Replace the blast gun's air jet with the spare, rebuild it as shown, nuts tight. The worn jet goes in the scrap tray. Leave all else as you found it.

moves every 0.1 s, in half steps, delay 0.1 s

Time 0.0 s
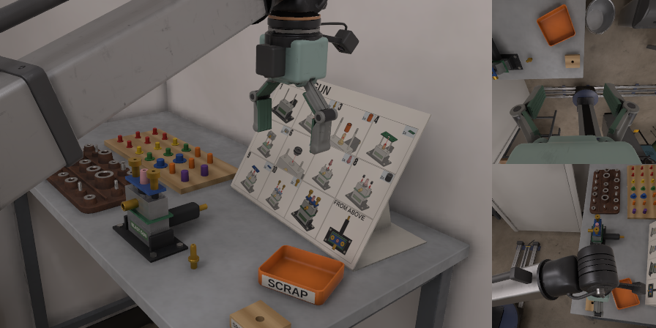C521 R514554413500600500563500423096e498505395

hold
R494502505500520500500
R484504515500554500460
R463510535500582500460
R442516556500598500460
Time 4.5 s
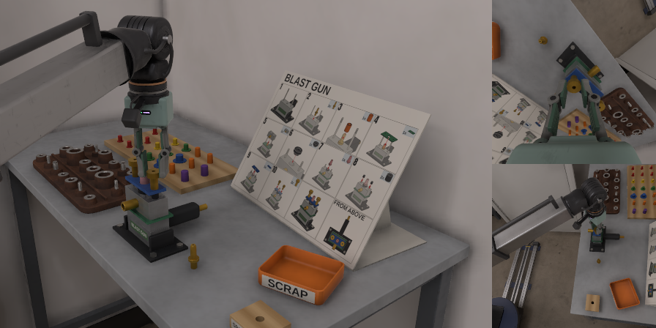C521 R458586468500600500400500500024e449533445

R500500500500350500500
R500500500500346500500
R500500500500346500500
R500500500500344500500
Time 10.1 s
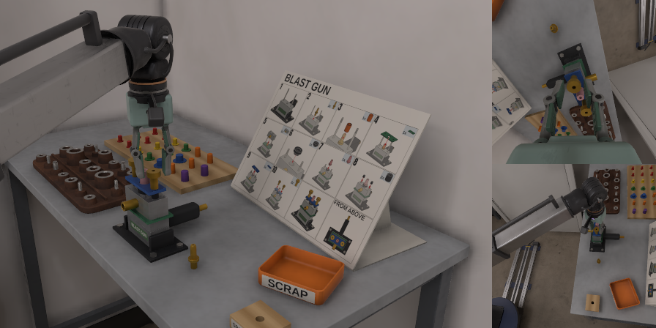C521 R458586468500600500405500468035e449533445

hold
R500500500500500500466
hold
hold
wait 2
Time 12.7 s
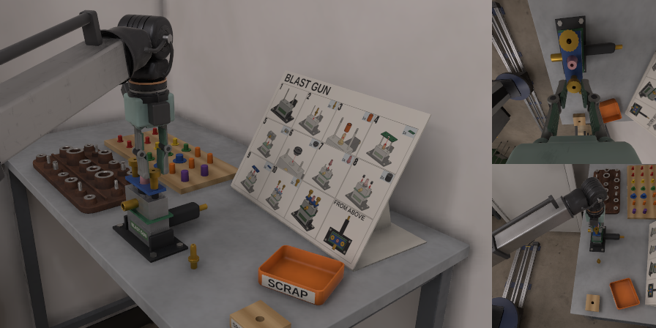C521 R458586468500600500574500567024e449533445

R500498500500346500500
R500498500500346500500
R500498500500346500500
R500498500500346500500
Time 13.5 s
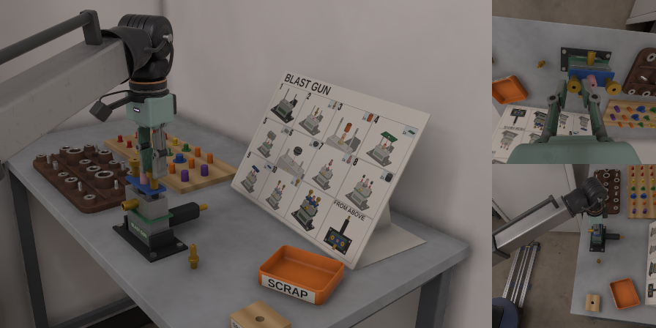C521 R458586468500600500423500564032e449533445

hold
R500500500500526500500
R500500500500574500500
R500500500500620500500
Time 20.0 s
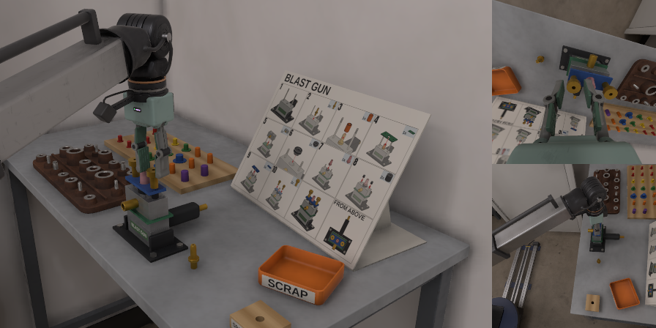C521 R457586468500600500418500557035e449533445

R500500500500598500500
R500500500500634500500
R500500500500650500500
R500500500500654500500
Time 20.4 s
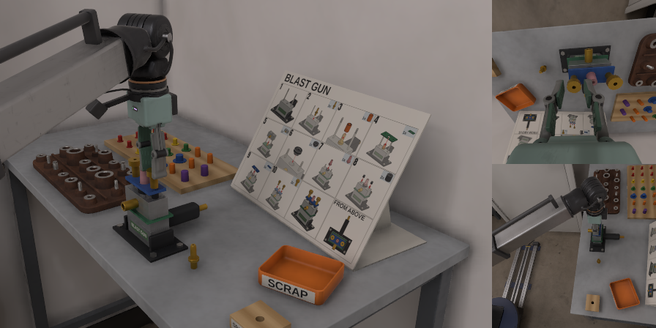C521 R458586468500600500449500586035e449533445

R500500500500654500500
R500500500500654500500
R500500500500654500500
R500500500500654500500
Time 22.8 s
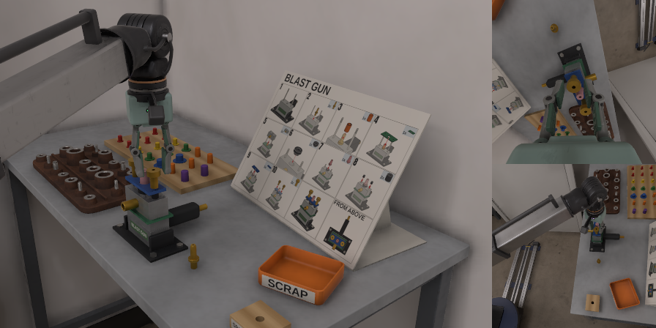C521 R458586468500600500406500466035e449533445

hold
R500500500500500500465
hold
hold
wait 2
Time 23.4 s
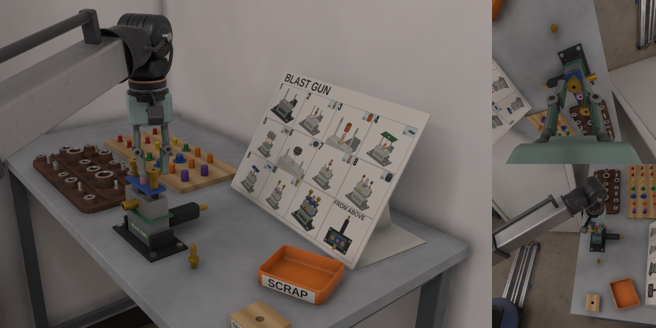C521 R458586468500600500406500467025e449533445

hold
R500500500500474500500
R500502500500426500500
R500502500500380500500
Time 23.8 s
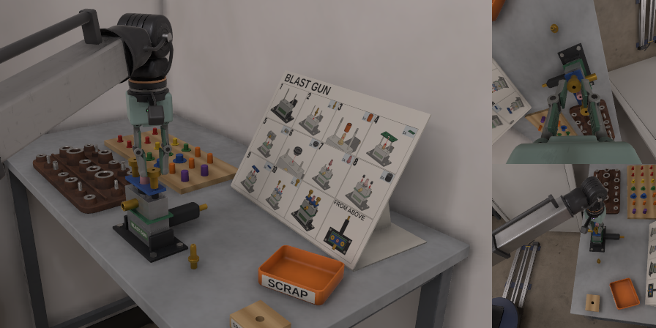C521 R458586468500600500406500465025e449533445

R500502500500356500500
R498502499500348500500
R498502499500346500500
R498502499500346500500
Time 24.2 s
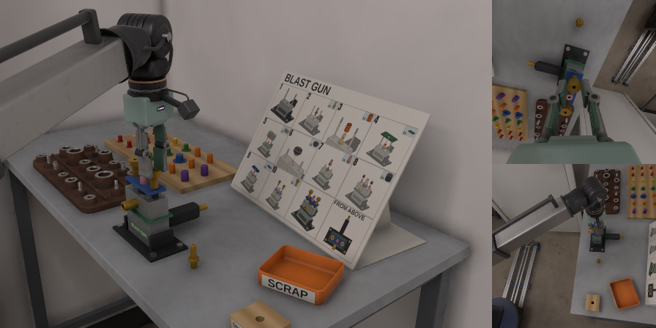C521 R458585468500600500454500411025e449533445

R498502499500346500500
R498502499500346500500
R498502499500346500500
R498502499500346500500
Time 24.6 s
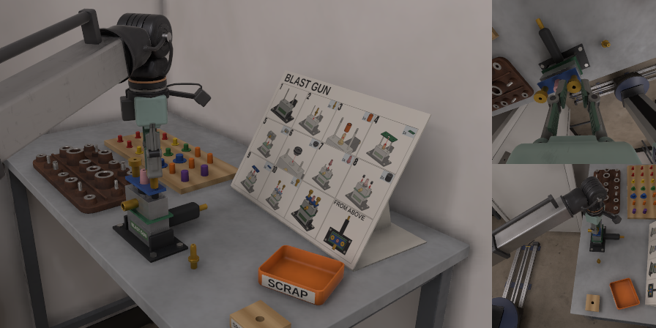C521 R458585468500600500540500408025e449533445

R498502499500346500500
R498502499500346500500
R498502499500346500500
R498502499500346500500
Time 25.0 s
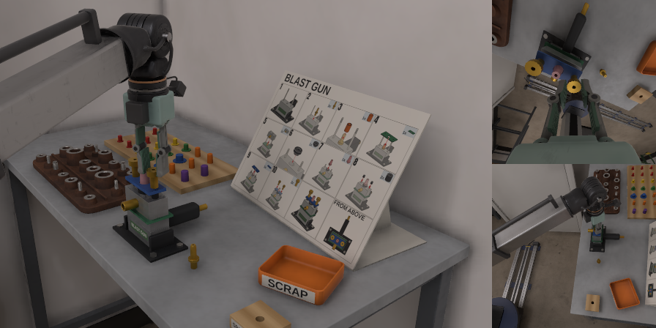C521 R458585468500600501596500473025e449533445

R498502499498344499500
R500502497498344499500
R500502497498346499500
R501502498500346500500
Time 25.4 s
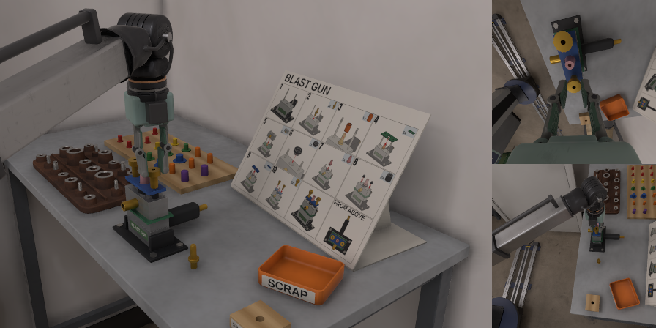C521 R458585468500600500581500558025e449533445

R500502500500346500500
R500502500500346500500
R500502500500346500500
R500502500500346500500
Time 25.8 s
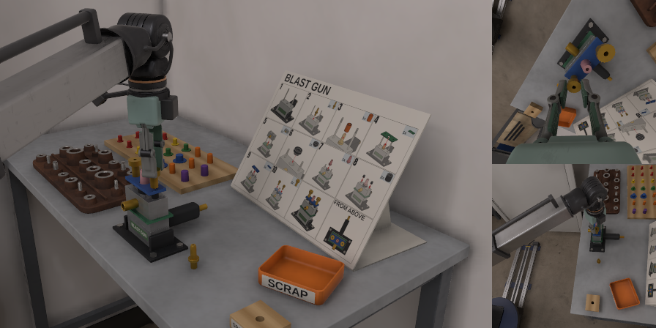C521 R458585468500600500506500600025e449533445

R500500500500346500500
R500500500500372500510
R500502500500418500500
hold
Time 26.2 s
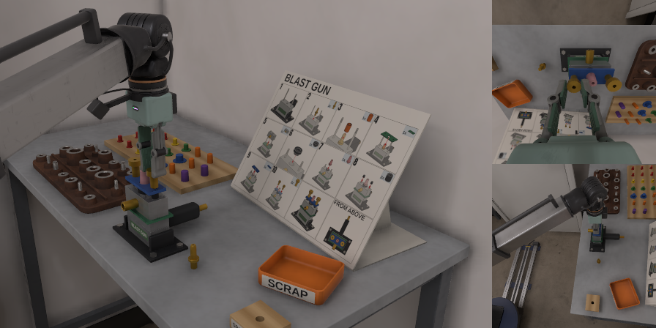C521 R458585468500600500428500569025e449533445

hold
R500500500500526500500
R500498500500574500500
R500498500500618500500
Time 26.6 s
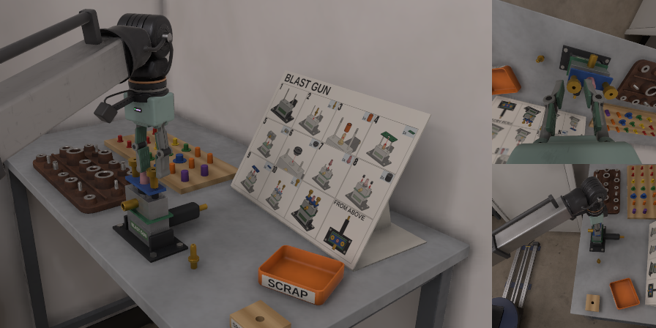C521 R458586468500600500419500559035e449533445

R500500500500644500500
R500500500500652500500
R500500500500654500500
R500500500500654500500
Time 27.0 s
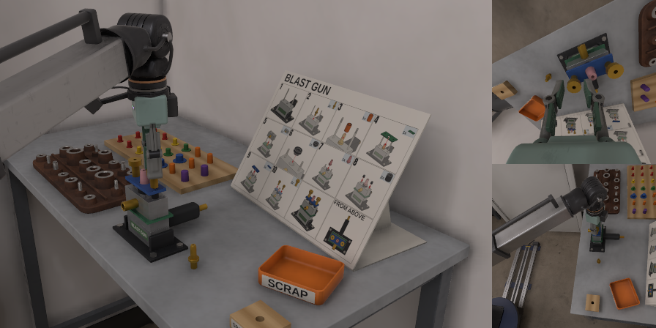C521 R458585468500600500480500598035e449533445

R500500500500654500500
R500500500500654500500
R500500500500654500500
R500500500500654500500
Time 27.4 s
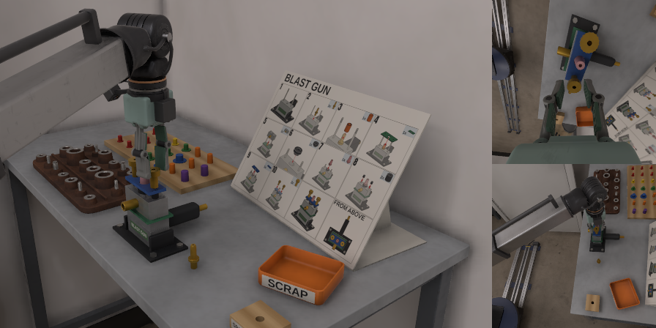C521 R458585468500600500563500578035e449533445

R500500500500654500500
R500500500500654500500
R500500500500654500500
R500500500500654500500
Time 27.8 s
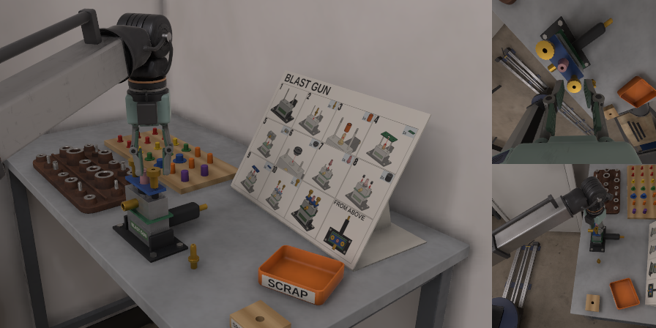C521 R458585468500600500600500500035e449533445

R500500500500654500500
R500500500500654500500
R500500500500654500500
R500500500500654500500
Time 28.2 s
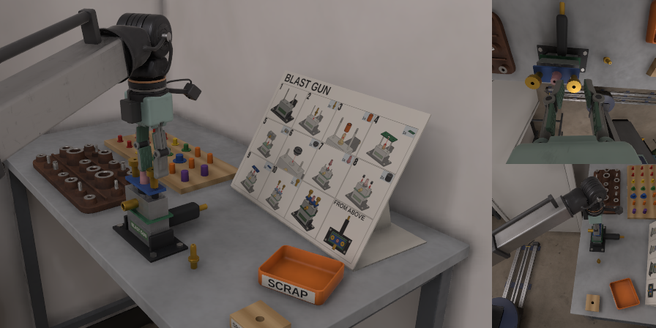C521 R458585468500600500563500422035e449533445

R500500500500656500500
R500500500502656501500
R500500500502654501500
R500500500500654500500
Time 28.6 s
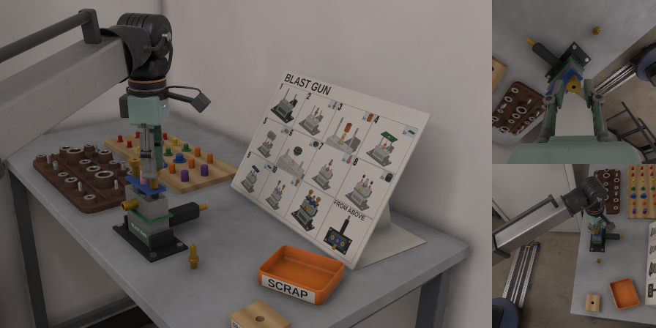C521 R458585468500600500479500402035e449533445

R500500500500654500500
R500500500500628500500
R500500500500580500500
hold
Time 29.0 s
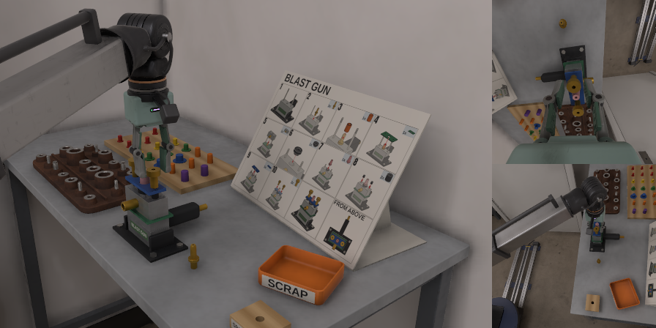C521 R458585468500600500412500453035e449533445

R500500500500510500500
hold
hold
R500500500500500500465
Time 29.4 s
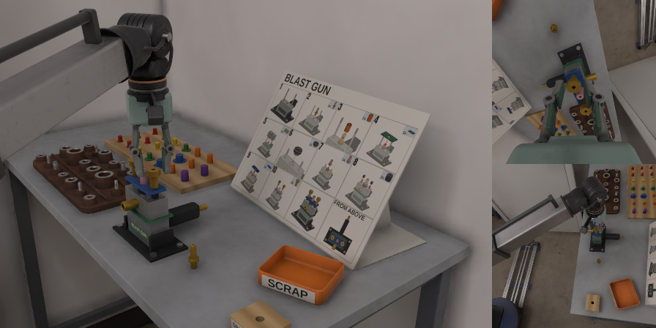C521 R458585468500600500405500467035e449533445

hold
hold
hold
hold
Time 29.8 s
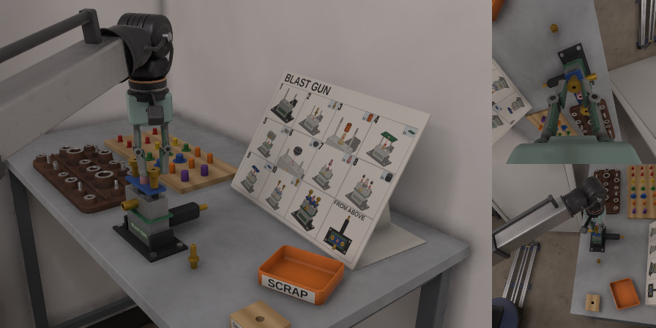C521 R458585468500600500405500467025e449533445

hold
R500500500500492500500
R500500500500450500500
R500500500500402500500
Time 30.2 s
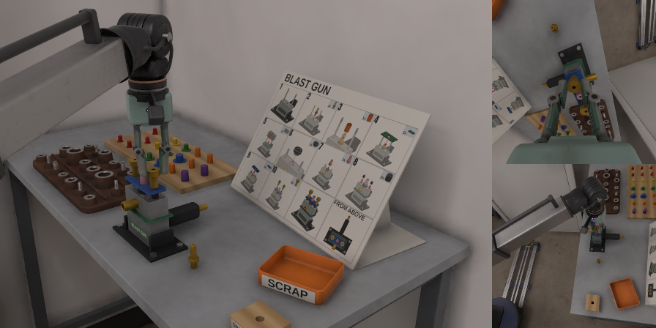C521 R458585468500600500406500465025e449533445

R500500500500364500500
R500500500500350500500
R500500500500348500500
R500500500500346500500
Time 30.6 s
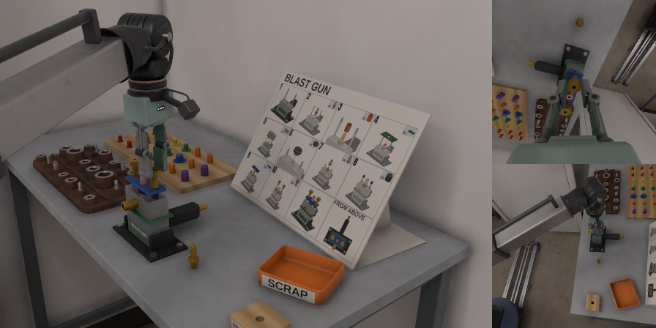C521 R458585468500600500454500411025e449533445

R500500500500346500500
R498500499500346500500
R498500499500346500500
R498500499500346500500
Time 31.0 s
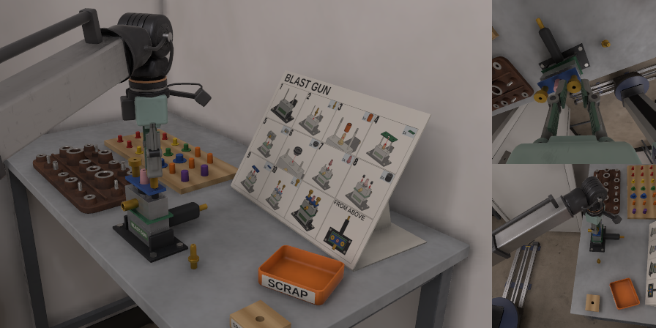C521 R458585468500600500540500408025e449533445

R498500499500346500500
R498500499500346500500
R498500499500346500500
R498500499500344500500
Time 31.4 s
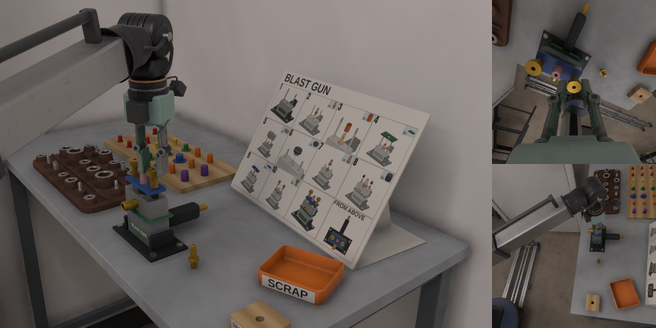C521 R458585468500600500596500473025e449532445

R500500497500344500500
R501500498500346500500
R501500498500346500500
R501500498500346500500
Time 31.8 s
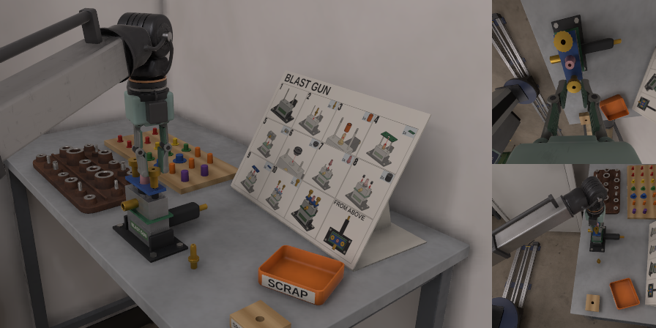C521 R458585468500600500581500558025e449532445

R500500500500346500500
R500500500500346500500
R500500500500346500500
R500500500500346500500
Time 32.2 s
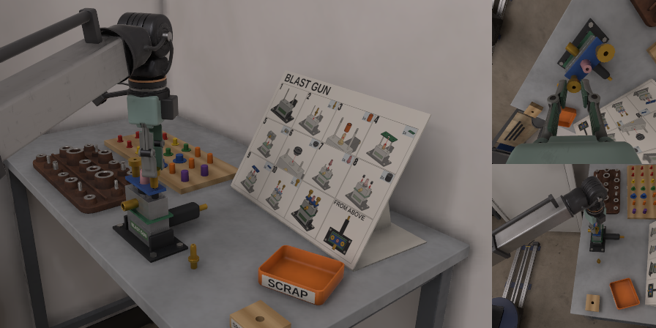C521 R458585468500600500506500600025e449532445

R500500500500346500500
R500500500500354500510
R500500500500394500500
R500500500500442500500
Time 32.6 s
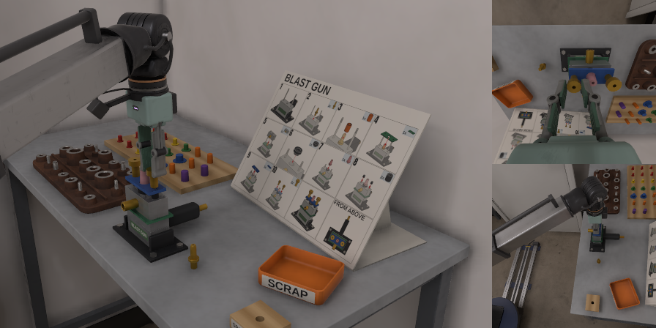C521 R458585468500600500428500569033e449532445

hold
R500500500500504500500
R500500500500550500500
R500500500500598500500
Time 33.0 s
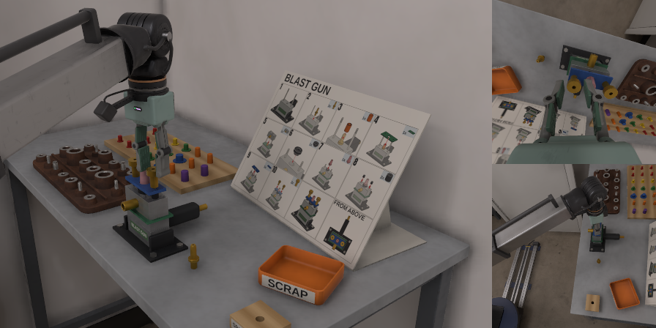C521 R458585468500600500419500559035e449532445

R500500500500634500500
R500500500500650500500
R500500500500654500500
R500500500500654500500
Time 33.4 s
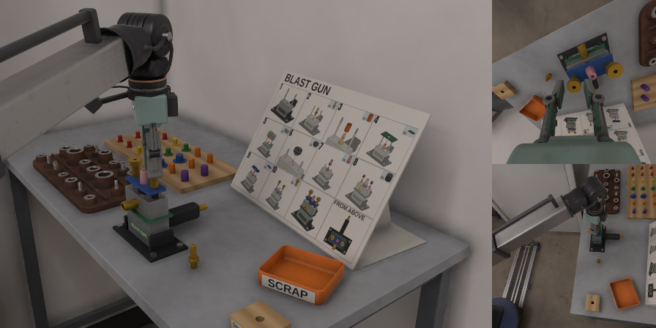C521 R458585468500600500480500598035e449532445

R500500500500654500500
R500500500500654500500
R500500500500654500500
R500500500500654500500
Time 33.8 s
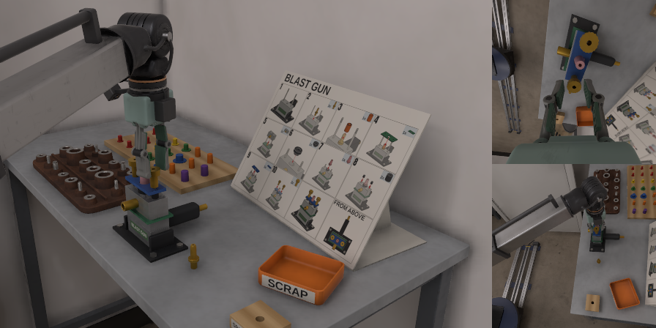C521 R458585468500600500563500577035e449532445

R500500500500654500500
R500500500500654500500
R500500500500654500500
R500500500500654500500
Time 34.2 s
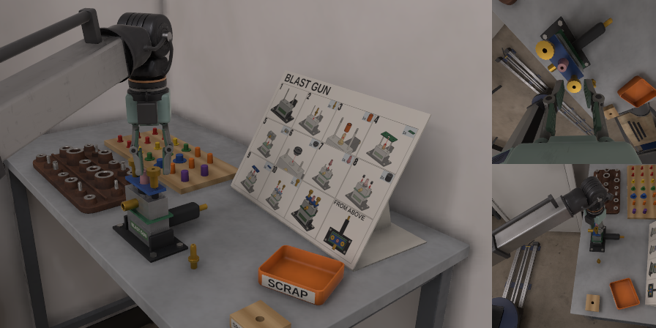C521 R458585468500600500600500499035e449532445

R500500500500656500500
R500500500500656500500
R500500500500654500500
R500500500500654500500
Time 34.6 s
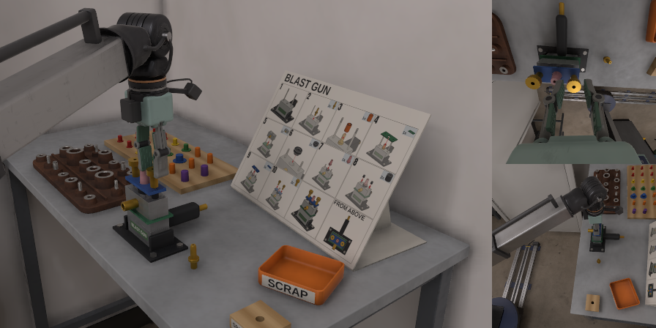C521 R458585468500600500562500422035e449532445

R500500500500654500500
R500500500500654500500
R500500500500654500500
R500500500500654500500
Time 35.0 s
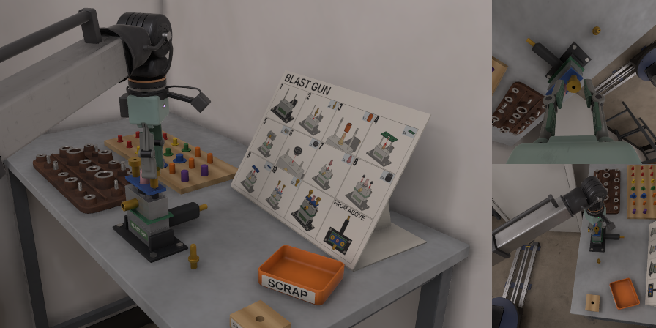C521 R458585468500600500478500402035e449532445

R500500500500654500500
R500500500500654500500
R500500500500656500500
R500500500500648500500
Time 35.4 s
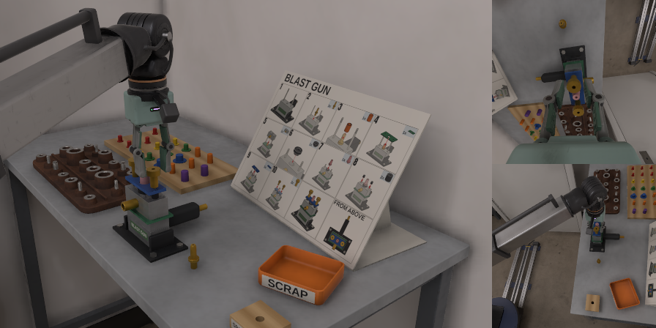C521 R458585468500600500410500455035e449532445

R500500500500606500500
hold
hold
R500500500501504498500
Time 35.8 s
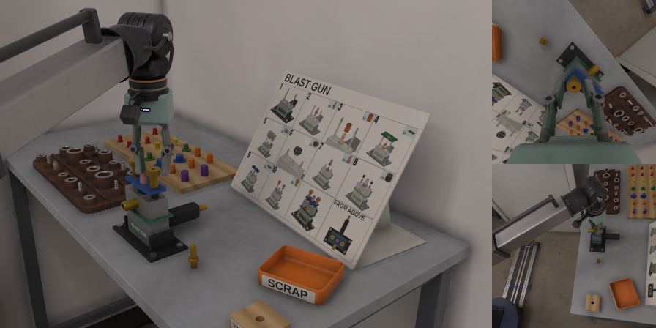C521 R458585468500600500401500511035e449532445

hold
hold
hold
R500500500500500500465
hold
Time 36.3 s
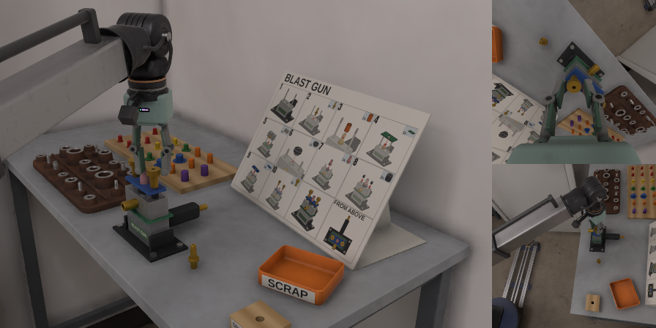C521 R458585468500600500401500512035e449532445

hold
hold
hold
hold
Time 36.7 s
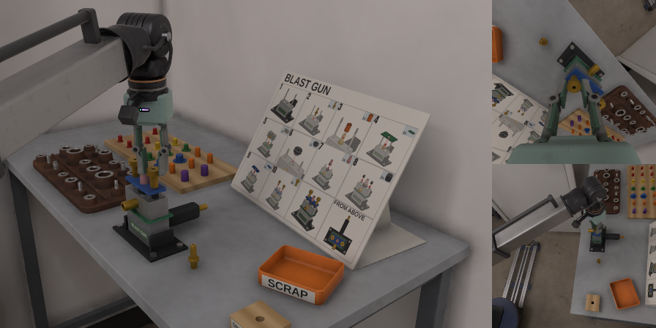C521 R458585468500600500401500512025e449532445

R500500500500474500500
R500500500500426500500
R500500500500380500500
R500500500500356500500
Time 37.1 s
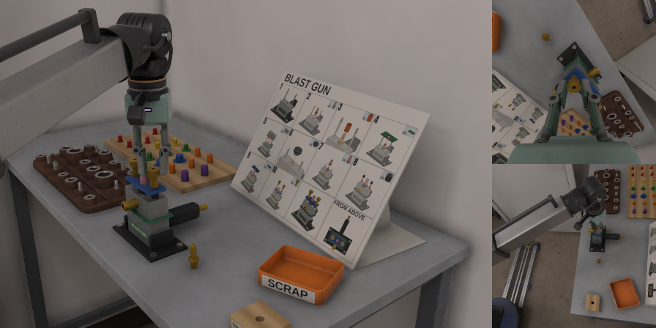C521 R458585468500600500401500489025e449532445

R500500500500348500500
R500500500500346500500
R500500500500346500500
R500500500500346500500
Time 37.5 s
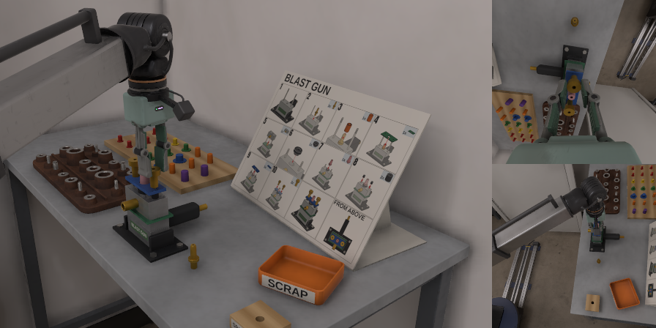C521 R458585468500600500444500417025e449532445

R500500500500346500500
R498500499500344500500
R498500499500344500500
R498500499500346500500
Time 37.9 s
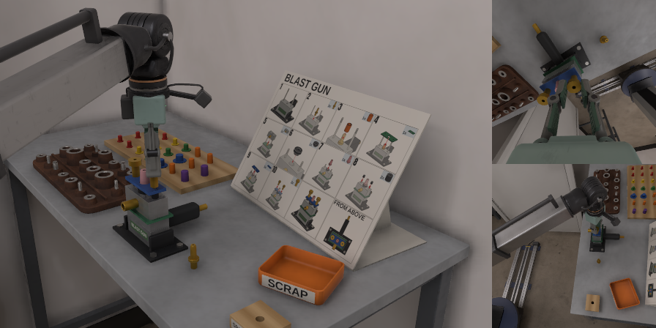C521 R458585468500600500529500404025e449532445

R498500499500346500500
R498500499500346500500
R498500499500344500500
R498500499500346500500
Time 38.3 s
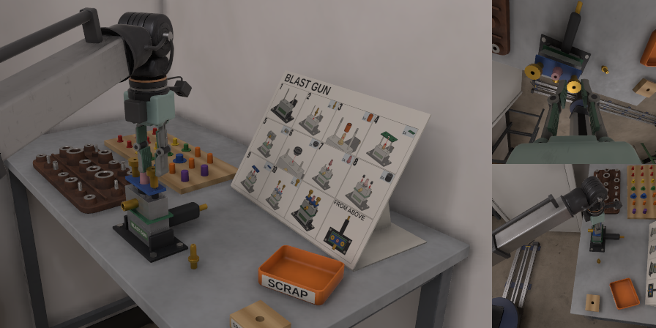C521 R458585468500600500593500463025e449532445

R500500497500346500500
R500500497500346500500
R500500497500344500500
R501500498500344500500
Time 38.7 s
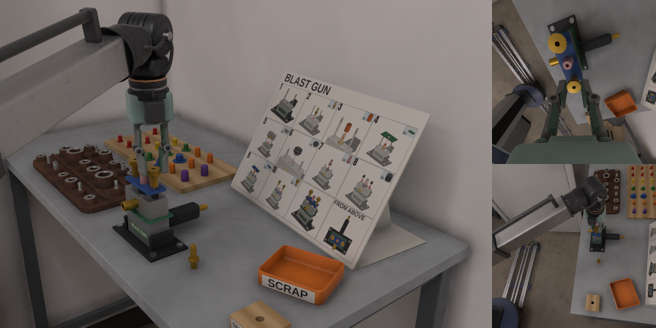C521 R458585468500600500587500549025e449532445

R501500498500346500500
R501500498500346500500
R500500500500346500500
R500500500500346500500
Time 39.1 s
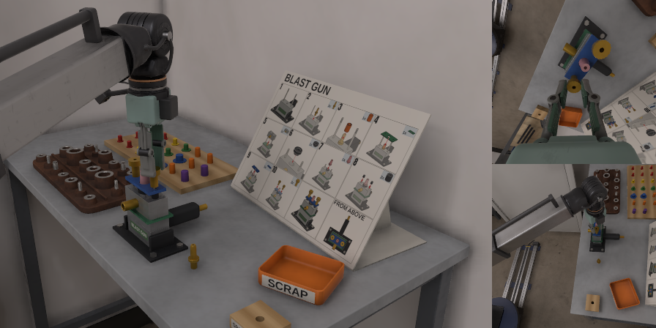C521 R458585468500600500517500599025e449532445

R500498500500346500500
R500498500500346500500
R500494500500372500500
R500492500502418501500
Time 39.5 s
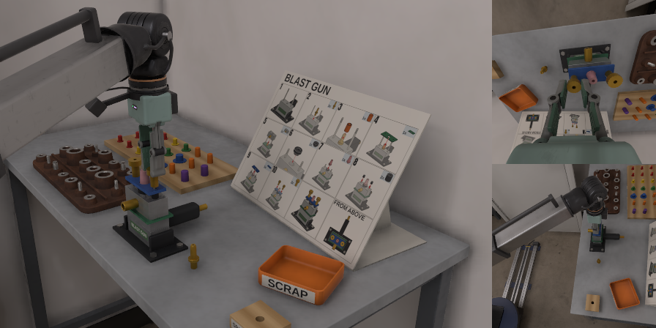C521 R458585468500600500434500576025e449532445

R500490500
hold
hold
hold
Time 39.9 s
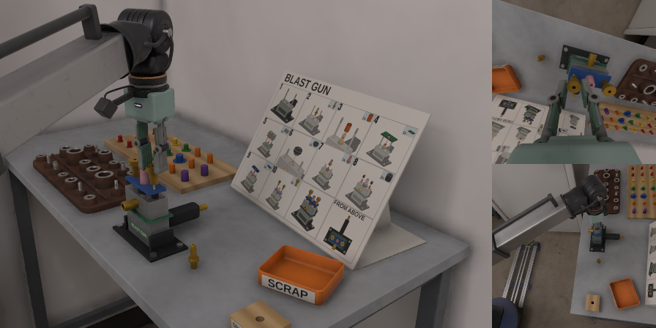C521 R458584468500600500418499557025e449531445

hold
R500484500500530500500
R501470498498564499500
R506460492498600499500
R512468481500622500500
